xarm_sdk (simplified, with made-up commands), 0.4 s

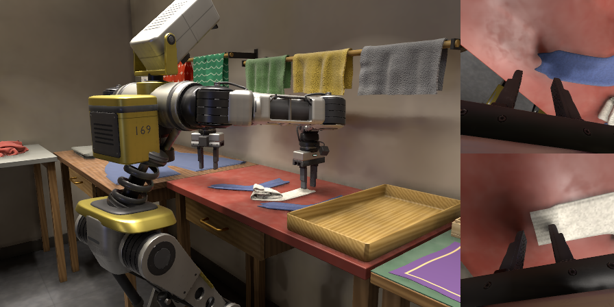R 516 -200 786, 0 0 -100, -98 20 0, 35. L 333 108 842, 0 0 -100, 38 -92 0, 45. Base. Camera -580 -852 1130, 72 67 -18, 68 -73 -2
right.set_servo_cartesian([515.9, -200.4, 785.8, -179.9, 0.2, -101.5])
right.set_gripper_position(272)
left.set_servo_cartesian([333.1, 108.4, 842.0, 179.9, -0.1, 22.5])
left.set_gripper_position(349)
base.move(0.0, 0.0, 0.0)

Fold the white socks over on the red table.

right.set_servo_cartesian([511.9, -200.2, 772.2, -179.9, 0.2, -101.6])
right.set_gripper_position(233)
left.set_servo_cartesian([333.3, 108.2, 841.9, 179.9, -0.1, 22.5])
base.move(0.1, 0.0, 0.0)
